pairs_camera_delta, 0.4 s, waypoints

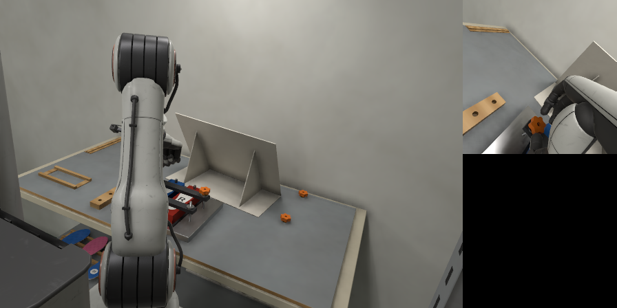R -262 72 1241, -11 90 43, 16 -41 90, 25, tips 23 34 155, 24 99 156, 9 62 105, -14 58 93, -30 55 83. Base. Camera 683, 11 -91 -39

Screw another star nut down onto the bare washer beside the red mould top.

position x=+83 y=+38 z=-123 rotation rx=+0.6 ry=-4.6 rz=-1.8 thumb thumb_x=-1 thumb_y=-1 thumb_z=+0 index index_x=+0 index_y=+0 index_z=+0 middle middle_x=+0 middle_y=+0 middle_z=+0 ring ring_x=+0 ring_y=-1 ring_z=+1 little little_x=+0 little_y=+1 little_z=+1 | base forward=+0 left=+0 turn_left=+0.0
